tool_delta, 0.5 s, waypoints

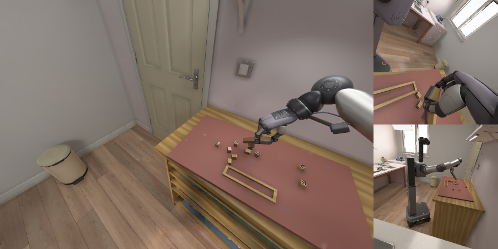R 254 318 294, 0 100 -2, -99 0 11, 16, tips 13 20 104, 13 59 105, 5 37 53, -8 36 47. Base. Head 0 40. Camera 1374, 0 64 76, 100 0 0

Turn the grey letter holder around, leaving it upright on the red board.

R505467488495533529485t502514496i502485496m500500500r500500500 E500500
